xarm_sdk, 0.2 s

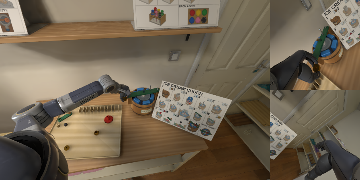R 357 -401 1279, 26 -33 -91, 89 -29 36, 96, tips 15 -12 123, 21 106 124, 4 106 125, -13 107 122, -28 104 102. L 556 222 1057, -1 1 -100, -98 21 1, 21, tips 16 -28 124, 24 -65 125, 6 -64 125, -10 -42 56, -22 -42 51. Base. Camera 112 22 1598, 69 20 -69, 28 -96 0
right.set_servo_cartesian([357.3, -401.0, 1279.4, 158.3, 12.5, 66.8])
right.set_gripper_position(850)
right.move_thumb(14.9, -12.0, 123.1)
right.move_index(21.1, 105.6, 124.2)
right.move_middle(3.9, 106.3, 125.3)
right.move_ring(-12.5, 106.7, 121.6)
right.move_little(-28.1, 104.4, 102.2)
left.set_servo_cartesian([555.5, 221.6, 1056.6, 179.5, 0.3, -101.9])
left.set_gripper_position(189)
left.move_thumb(15.5, -28.2, 124.3)
left.move_index(24.1, -65.4, 124.8)
left.move_middle(6.1, -63.9, 124.9)
left.move_ring(-9.9, -42.0, 56.3)
left.move_little(-21.9, -42.1, 51.0)
base.move(0.0, 0.0, 0.0)

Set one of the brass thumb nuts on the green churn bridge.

right.set_servo_cartesian([357.1, -401.1, 1279.6, 158.4, 12.5, 66.8])
left.set_servo_cartesian([597.4, 221.5, 1079.9, 179.9, 0.5, -94.9])
left.set_gripper_position(59)
left.move_thumb(16.4, -41.5, 121.0)
left.move_index(23.0, -59.0, 123.3)
left.move_middle(5.8, -58.0, 122.6)
left.move_ring(-10.4, -41.5, 56.9)
left.move_little(-21.5, -42.1, 50.8)
base.move(0.0, -0.1, 0.0)
